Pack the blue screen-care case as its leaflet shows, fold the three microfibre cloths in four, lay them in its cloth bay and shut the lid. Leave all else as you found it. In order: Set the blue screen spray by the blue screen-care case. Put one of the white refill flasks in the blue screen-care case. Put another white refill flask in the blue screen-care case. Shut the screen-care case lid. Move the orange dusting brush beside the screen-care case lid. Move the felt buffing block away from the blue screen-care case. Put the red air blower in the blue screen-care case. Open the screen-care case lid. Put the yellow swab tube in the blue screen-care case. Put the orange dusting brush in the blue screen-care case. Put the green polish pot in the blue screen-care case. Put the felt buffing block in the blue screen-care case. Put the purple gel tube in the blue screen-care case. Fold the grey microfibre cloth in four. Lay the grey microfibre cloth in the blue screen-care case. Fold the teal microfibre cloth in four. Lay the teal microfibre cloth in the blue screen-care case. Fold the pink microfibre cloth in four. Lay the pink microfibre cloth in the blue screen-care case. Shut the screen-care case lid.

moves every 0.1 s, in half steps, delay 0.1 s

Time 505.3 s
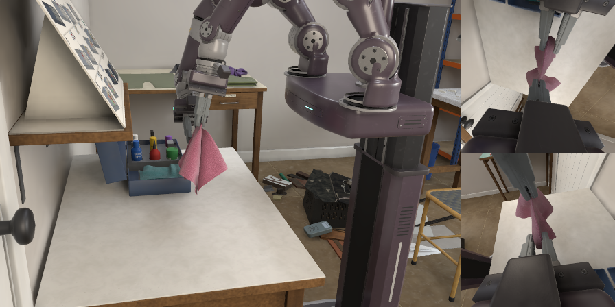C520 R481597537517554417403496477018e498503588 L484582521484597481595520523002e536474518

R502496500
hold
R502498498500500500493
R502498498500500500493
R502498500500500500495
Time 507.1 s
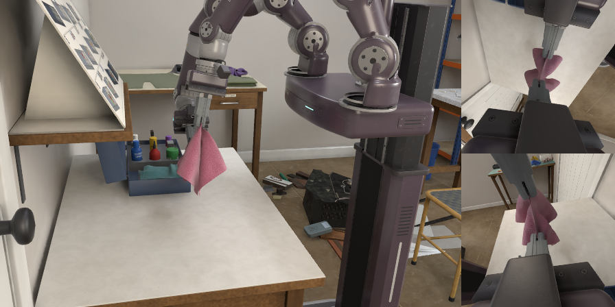C520 R482602530520540410403496477003e495513586 L484582521484597481595520522002e536474518

R510510473482500498500
R508508473482500498500
R507506479488500496500
hold
R504502497500500500500 L502494500
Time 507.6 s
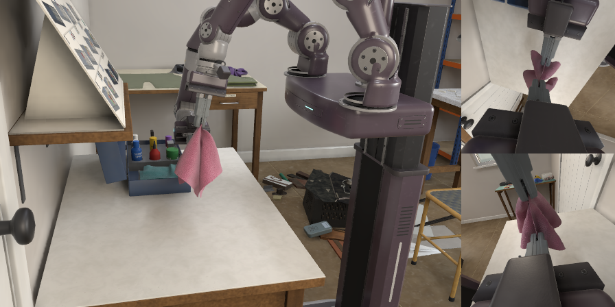C520 R483603524521526406403496477003e493523583 L484582521485597480595520522002e536474518

hold
hold
hold
hold
hold
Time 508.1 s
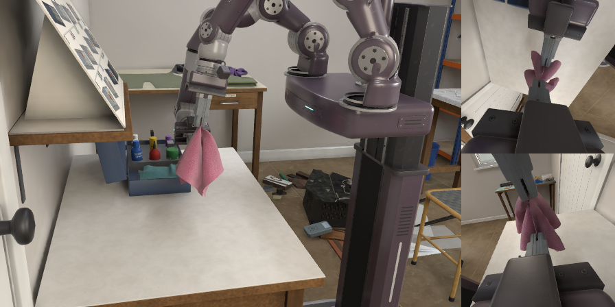C520 R483603524521525406403496477003e493523583 L484582521484597480595520522002e536474518

hold
hold
hold
hold
hold
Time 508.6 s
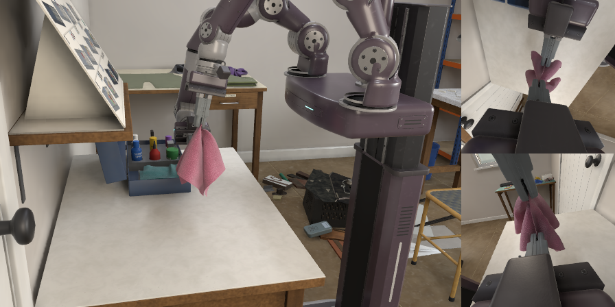C520 R483603524521525406403496477003e493523583 L484582521484597480595520522002e536474518

hold
hold
hold
hold
hold
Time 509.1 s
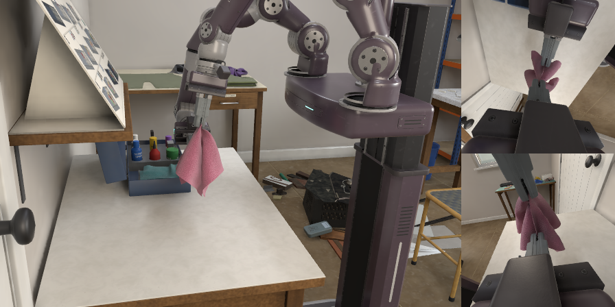C520 R483603524521525406403496477003e493523583 L484582521484597480595520522002e536474518

hold
hold
L502494500500500500518
hold
hold
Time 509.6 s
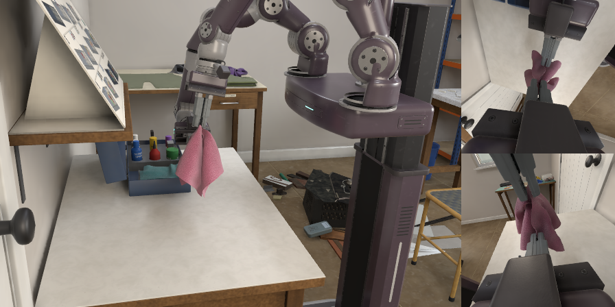C520 R483604524521526406403496477003e493523583 L484582521484597480595520522019e536474518

hold
L504498499502500500510
L504490499
L505484493504502503503
L509484479509502507500
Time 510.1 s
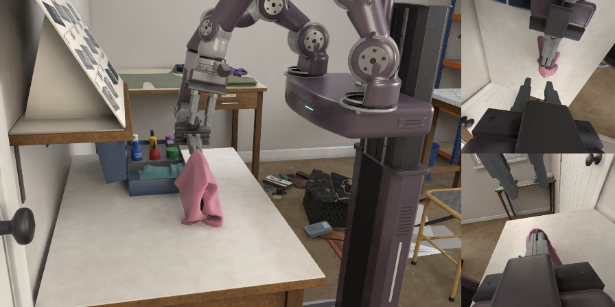C520 R483604524521526406403496477003e493523583 L484580521484597481595520523033e537473518

L514484468515502510504
L517484462519504511500
R502494498502504502500 L515486462519504513503
R501486496508514503500 L515486462519504513500
R501480494512522504500 L515488462516502514500
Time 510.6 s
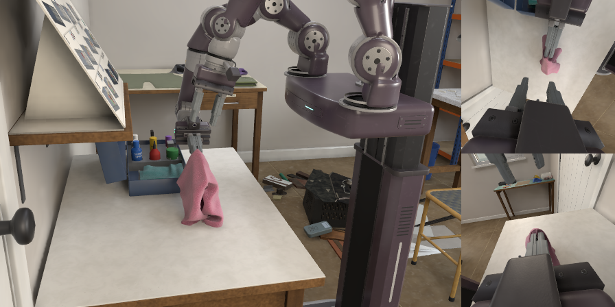C520 R483603524518528406402496480003e493522583 L487577513474597496594526523040e544467509

R503478492514526504500 L517494460510494519500
R503478494516528504500 L520500458503488523500
R501476494516528504500 L520504458501486524500
R501476496514526504500 L520504456499486524504
R503478496514526504500 L520504456499486524500
